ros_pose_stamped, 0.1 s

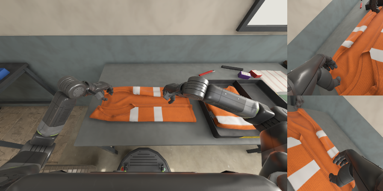R 415 -141 100, -1 -1 -100, 94 33 -2, 36, tips 16 24 123, 21 73 125, 4 76 125, -12 78 122, -27 80 109. L 435 215 95, 3 -2 -100, -92 40 -4, 31, tips 16 -28 123, 21 -71 124, 4 -75 125, -13 -78 121, -28 -80 109. Base. Head 0 50. Camera 93 0 561, 60 0 -80, 0 -100 0
right_pose: {position: {x: 0.4149, y: -0.1411, z: 0.1003}, orientation: {x: -0.578, y: -0.816, z: 0.007, w: 0.004}}
right_gripper: {position: 0.0360}
right_thumb: {thumb_x: 0.0155, thumb_y: 0.0238, thumb_z: 0.1235}
right_index: {index_x: 0.0208, index_y: 0.0733, index_z: 0.1251}
right_middle: {middle_x: 0.0040, middle_y: 0.0763, middle_z: 0.1248}
right_ring: {ring_x: -0.0125, ring_y: 0.0785, ring_z: 0.1221}
right_little: {little_x: -0.0275, little_y: 0.0801, little_z: 0.1094}
left_pose: {position: {x: 0.4352, y: 0.2150, z: 0.0953}, orientation: {x: -0.547, y: 0.837, z: -0.016, w: 0.010}}
left_gripper: {position: 0.0307}
left_thumb: {thumb_x: 0.0158, thumb_y: -0.0277, thumb_z: 0.1226}
left_index: {index_x: 0.0208, index_y: -0.0715, index_z: 0.1244}
left_middle: {middle_x: 0.0039, middle_y: -0.0754, middle_z: 0.1247}
left_ring: {ring_x: -0.0126, ring_y: -0.0779, ring_z: 0.1214}
left_little: {little_x: -0.0278, little_y: -0.0798, little_z: 0.1089}
base: {forward: 0.0000, left: 0.0000, turn_left: 0.000}
head: {pan: 0.002, tilt: 0.874}

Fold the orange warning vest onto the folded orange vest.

right_pose: {position: {x: 0.4152, y: -0.0959, z: 0.1037}, orientation: {x: -0.532, y: -0.847, z: 0.010, w: 0.007}}
right_gripper: {position: 0.0455}
right_thumb: {thumb_x: 0.0151, thumb_y: 0.0167, thumb_z: 0.1244}
right_index: {index_x: 0.0208, index_y: 0.0771, index_z: 0.1254}
right_middle: {middle_x: 0.0040, middle_y: 0.0775, middle_z: 0.1253}
right_ring: {ring_x: -0.0125, ring_y: 0.0783, ring_z: 0.1221}
right_little: {little_x: -0.0274, little_y: 0.0799, little_z: 0.1094}
left_pose: {position: {x: 0.4528, y: 0.2186, z: 0.0994}, orientation: {x: -0.480, y: 0.877, z: -0.023, w: 0.009}}
left_gripper: {position: 0.0461}
left_thumb: {thumb_x: 0.0150, thumb_y: -0.0166, thumb_z: 0.1242}
left_index: {index_x: 0.0207, index_y: -0.0776, index_z: 0.1252}
left_middle: {middle_x: 0.0039, middle_y: -0.0778, middle_z: 0.1253}
left_ring: {ring_x: -0.0126, ring_y: -0.0777, ring_z: 0.1213}
left_little: {little_x: -0.0278, little_y: -0.0799, little_z: 0.1089}
base: {forward: 0.0002, left: 0.0000, turn_left: 0.000}
